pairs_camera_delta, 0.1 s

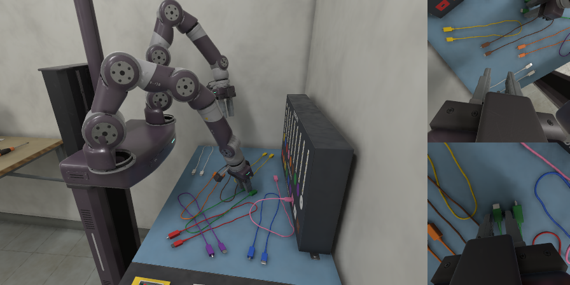R 128 179 947, 32 74 58, 64 29 -72, 26. L 63 -127 1063, 18 96 21, -79 27 -55, 30. Base. Camera 562, -3 -92 -40

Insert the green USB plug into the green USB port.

R: position x=+0 y=+4 z=+2 rotation rx=+0.0 ry=+0.0 rz=-0.1 | L: position x=+0 y=+0 z=+0 | base forward=+0 left=+0 turn_left=+0.0
